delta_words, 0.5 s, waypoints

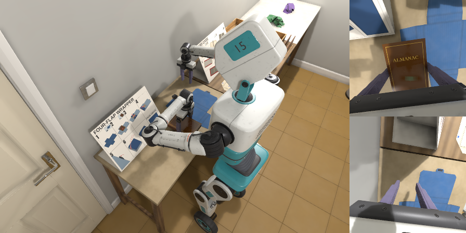R 86 1123 1267, 6 100 -4, 81 -7 -58, 56. L 61 1154 882, 0 100 -1, 55 1 83, 125. Base. Camera 1207, 0 77 64, 100 0 0

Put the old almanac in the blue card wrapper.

R right 0 tipaway 0 L right 44 down 11 away 103 ccw 3 close 10 B500500500
